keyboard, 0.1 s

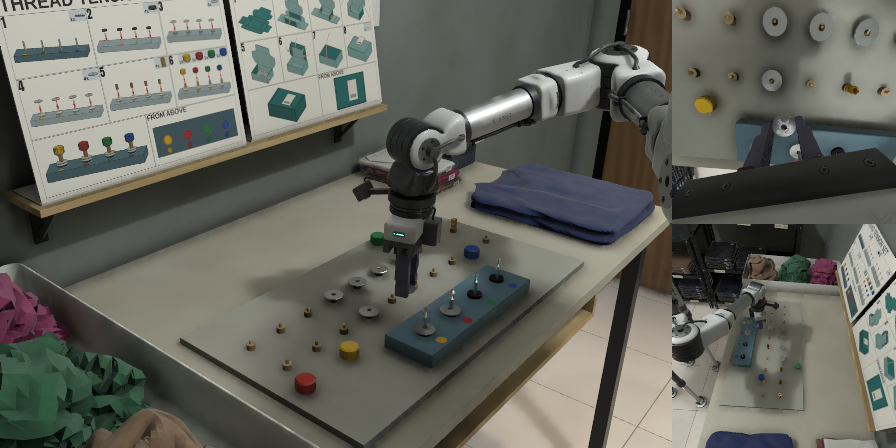R 110 515 944, -1 100 0, 38 0 93, 31. Base. Camera 597, 0 40 92, 100 0 0

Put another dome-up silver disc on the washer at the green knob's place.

> d20 r4 w6 e1 x6
